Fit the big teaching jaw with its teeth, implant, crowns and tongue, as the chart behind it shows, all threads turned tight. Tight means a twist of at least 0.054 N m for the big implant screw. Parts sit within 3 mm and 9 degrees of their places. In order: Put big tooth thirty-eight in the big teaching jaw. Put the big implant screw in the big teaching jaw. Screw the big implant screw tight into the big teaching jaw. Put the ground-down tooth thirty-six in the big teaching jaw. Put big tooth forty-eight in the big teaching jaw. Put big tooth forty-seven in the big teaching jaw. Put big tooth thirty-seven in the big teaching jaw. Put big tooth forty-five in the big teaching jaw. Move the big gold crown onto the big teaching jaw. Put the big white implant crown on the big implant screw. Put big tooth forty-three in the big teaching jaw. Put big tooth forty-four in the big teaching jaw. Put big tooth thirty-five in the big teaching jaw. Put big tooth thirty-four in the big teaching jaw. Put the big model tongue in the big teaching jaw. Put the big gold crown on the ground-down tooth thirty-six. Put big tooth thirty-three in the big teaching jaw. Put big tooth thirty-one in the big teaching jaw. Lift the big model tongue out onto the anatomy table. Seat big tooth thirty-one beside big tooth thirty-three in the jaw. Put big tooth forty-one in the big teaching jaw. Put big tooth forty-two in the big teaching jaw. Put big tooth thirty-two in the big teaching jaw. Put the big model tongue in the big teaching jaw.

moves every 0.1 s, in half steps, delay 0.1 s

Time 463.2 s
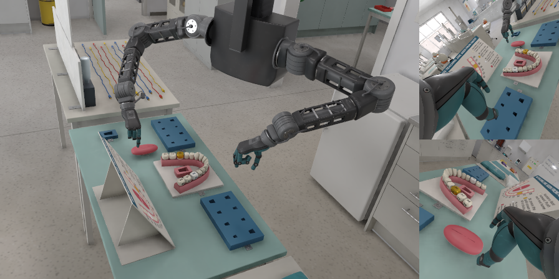C533 R439745611500600499541499409051t515501624i515592626m506543574r490540566e432663714 L550709529499600500599501489029t515483625i515423625m507456574r490460566e658639550

hold
hold
hold
R508506503
R517512507
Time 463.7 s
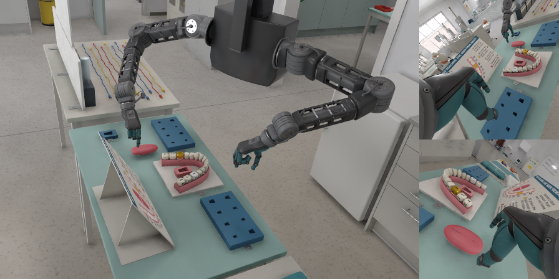C533 R439746611500600500540500409051t515501624i515592626m506543574r490540566e432663714 L550709529499600500599501489029t515483625i515423625m507456574r490460566e658639550

R531522513500498500500
R540528518t500504500i500496500
R540536518t500505500m500500499
R532540515t500503500i500497500m499500500
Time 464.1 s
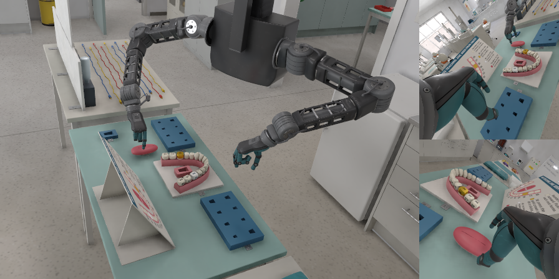C533 R446751614500600500541500409048t515503624i515590626m506543574r490540566e433664716 L550709529499600500599501489029t515483625i515423625m507456574r490460566e658639550

R520542508t500505500i500496500m500500499
R509538504t501500500i500500499m500500501
R501528502t500499500i500501500
R500518500t500498500
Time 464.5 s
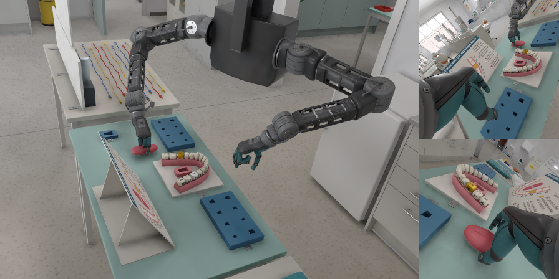C533 R450759615500600500541500409044t515506624i515587625m506543574r490540566e435669715 L550709529499600500599501489029t515483625i515423625m507456574r490460566e658639550

R500510500
R500504500
hold
Rt500505500i500496500
hold
